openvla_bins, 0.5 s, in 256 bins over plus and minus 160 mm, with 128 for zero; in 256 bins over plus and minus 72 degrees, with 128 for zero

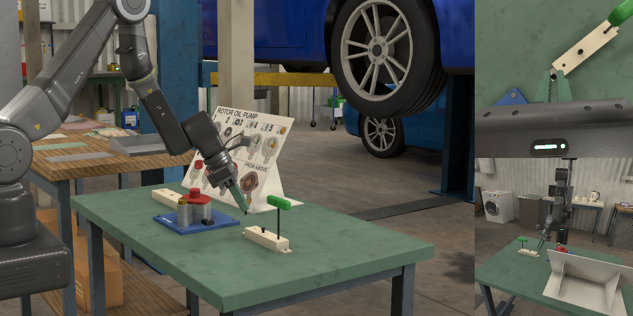R 17 120 1621, 48 86 15, -4 19 -98, 9. Base. Camera 1298, -1 -98 -19

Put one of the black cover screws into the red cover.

66 81 178 128 109 125 1 128 128 128
